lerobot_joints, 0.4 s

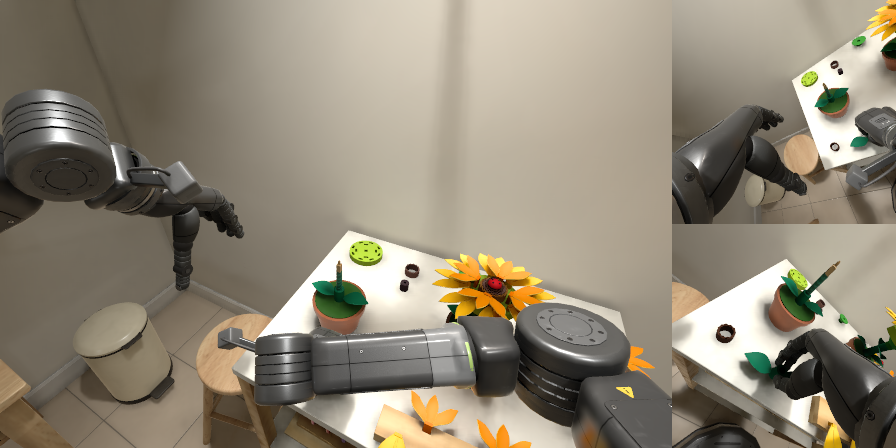R joints 79 -3 -97 97 41 -101 113, 402 109 849, 0 0 -100, 98 -22 0, 13, tips 15 33 124, 24 60 125, 6 61 125, -10 41 57, -22 41 52. L joints 97 69 -65 125 81 -86 46, 416 261 1095, 0 -1 -100, -99 17 0, 96, tips 15 12 123, 21 -106 124, 4 -106 125, -13 -107 122, -28 -104 102. Torso joints 277. Base. Head 11 32. Camera 107 20 1385, 81 15 -57, 18 -98 -1
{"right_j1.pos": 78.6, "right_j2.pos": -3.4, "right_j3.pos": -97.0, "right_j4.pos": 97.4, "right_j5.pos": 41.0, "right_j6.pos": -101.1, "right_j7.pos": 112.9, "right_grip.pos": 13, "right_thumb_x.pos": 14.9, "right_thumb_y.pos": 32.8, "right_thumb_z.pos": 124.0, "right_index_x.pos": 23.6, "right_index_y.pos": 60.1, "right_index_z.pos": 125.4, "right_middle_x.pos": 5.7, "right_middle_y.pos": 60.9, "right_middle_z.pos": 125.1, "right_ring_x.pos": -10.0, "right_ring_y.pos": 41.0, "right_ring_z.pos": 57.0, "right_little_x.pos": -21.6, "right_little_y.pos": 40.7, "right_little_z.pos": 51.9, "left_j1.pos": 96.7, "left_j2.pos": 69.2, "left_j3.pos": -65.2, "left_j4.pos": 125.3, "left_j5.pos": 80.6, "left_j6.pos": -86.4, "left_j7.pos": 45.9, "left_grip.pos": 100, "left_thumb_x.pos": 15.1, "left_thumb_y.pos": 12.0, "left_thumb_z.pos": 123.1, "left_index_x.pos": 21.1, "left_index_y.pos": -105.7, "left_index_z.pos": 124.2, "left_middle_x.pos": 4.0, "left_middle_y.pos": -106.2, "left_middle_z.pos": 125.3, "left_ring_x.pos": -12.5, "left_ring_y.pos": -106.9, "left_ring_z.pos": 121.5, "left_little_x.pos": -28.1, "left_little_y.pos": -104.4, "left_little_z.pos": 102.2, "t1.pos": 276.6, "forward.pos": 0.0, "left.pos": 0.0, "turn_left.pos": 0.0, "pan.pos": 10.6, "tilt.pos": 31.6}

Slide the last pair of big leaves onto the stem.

{"right_j1.pos": 85.5, "right_j2.pos": 2.2, "right_j3.pos": -92.8, "right_j4.pos": 104.1, "right_j5.pos": 45.3, "right_j6.pos": -94.0, "right_j7.pos": 97.7, "right_grip.pos": 0, "right_thumb_x.pos": 15.6, "right_thumb_y.pos": 39.5, "right_thumb_z.pos": 122.3, "right_index_x.pos": 23.3, "right_index_y.pos": 55.6, "right_index_z.pos": 124.3, "right_middle_x.pos": 5.6, "right_middle_y.pos": 57.6, "right_middle_z.pos": 124.0, "right_ring_x.pos": -10.4, "right_ring_y.pos": 42.3, "right_ring_z.pos": 56.2, "right_little_x.pos": -21.5, "right_little_y.pos": 41.5, "right_little_z.pos": 51.1, "left_j1.pos": 96.6, "left_j2.pos": 69.2, "left_j3.pos": -65.3, "left_j4.pos": 125.3, "left_j5.pos": 80.6, "left_j6.pos": -86.3, "left_j7.pos": 45.8, "left_grip.pos": 100, "left_thumb_x.pos": 15.1, "left_thumb_y.pos": 12.0, "left_thumb_z.pos": 123.1, "left_index_x.pos": 21.1, "left_index_y.pos": -105.7, "left_index_z.pos": 124.2, "left_middle_x.pos": 4.0, "left_middle_y.pos": -106.2, "left_middle_z.pos": 125.3, "left_ring_x.pos": -12.5, "left_ring_y.pos": -106.9, "left_ring_z.pos": 121.5, "left_little_x.pos": -28.1, "left_little_y.pos": -104.4, "left_little_z.pos": 102.2, "t1.pos": 277.1, "forward.pos": 0.0, "left.pos": 0.0, "turn_left.pos": 0.0, "pan.pos": 10.6, "tilt.pos": 31.6}
